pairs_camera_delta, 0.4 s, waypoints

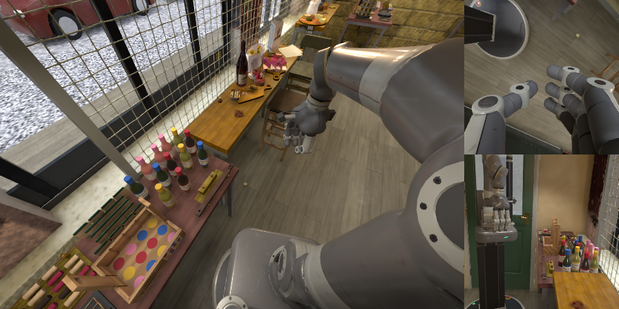R 235 -34 611, 0 60 80, -4 -80 60, 11, tips 0 -18 176, 30 16 178, 0 16 178, -30 16 178. Base. Camera 1664, 0 -60 -80

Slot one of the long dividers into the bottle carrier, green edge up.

position x=+0 y=+0 z=+0 rotation rx=+0.0 ry=-0.4 rz=-0.6 grip=+1 thumb thumb_x=+0 thumb_y=-1 thumb_z=-1 index index_x=+0 index_y=+0 index_z=+0 middle middle_x=+0 middle_y=+0 middle_z=+0 ring ring_x=+0 ring_y=+0 ring_z=+0 | base forward=+0 left=+0 turn_left=+13.5
